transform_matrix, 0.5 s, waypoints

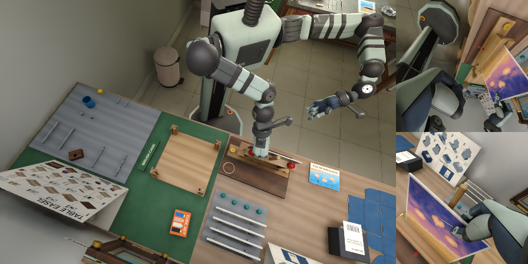R 520 -110 250, 4 39 -92, 81 -56 -20, 2, tips 13 28 105, 17 43 106, 5 42 104, -10 40 101. L 468 112 307, 27 -96 -6, 53 10 84, 0, tips 18 -37 68, 14 -40 105, 5 -37 63, -8 -34 56. Base. Camera 641 -469 962, -38 18 -91, 36 93 3
right matrix: 0.589 0.807 0.038 0.520 0.735 -0.555 0.390 -0.110 0.336 -0.202 -0.920 0.250; gripper: 0.002; thumb: 0.013 0.028 0.105; index: 0.017 0.043 0.106; middle: 0.005 0.042 0.104; ring: -0.010 0.040 0.101
left matrix: 0.802 0.535 0.266 0.468 0.255 0.096 -0.962 0.112 -0.540 0.840 -0.060 0.307; gripper: 0.000; thumb: 0.018 -0.037 0.068; index: 0.014 -0.040 0.105; middle: 0.005 -0.037 0.063; ring: -0.008 -0.034 0.056
base: 0.000 0.000 0.000

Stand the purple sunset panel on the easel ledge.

right matrix: 0.590 0.807 0.038 0.520 0.734 -0.555 0.390 -0.110 0.336 -0.202 -0.920 0.250; gripper: 0.019; thumb: 0.013 0.023 0.104; index: 0.018 0.055 0.105; middle: 0.005 0.053 0.105; ring: -0.010 0.052 0.101
left matrix: 0.802 0.535 0.266 0.469 0.255 0.096 -0.962 0.112 -0.540 0.839 -0.060 0.307; middle: 0.005 -0.037 0.062
